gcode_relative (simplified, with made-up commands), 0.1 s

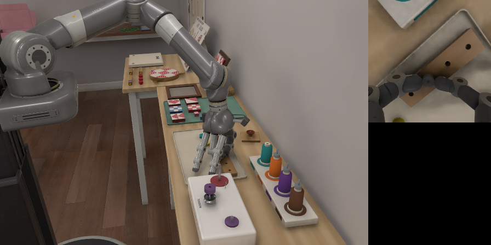R 608 -133 873, 6 -12 -99, -78 -62 2, 17, tips 0 -23 158, 30 124 157, 0 17 160, -30 125 157. Base. Camera 240 -997 1485, 23 86 -46, 96 -28 -4

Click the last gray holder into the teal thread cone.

G91 G1 X0.0 Y0.0 Z0.0 A0.0 B0.0 C0.0 S0.0
M100 (thumb) 0.0 -2.3 -0.9
M100 (middle) 0.0 0.9 -1.8
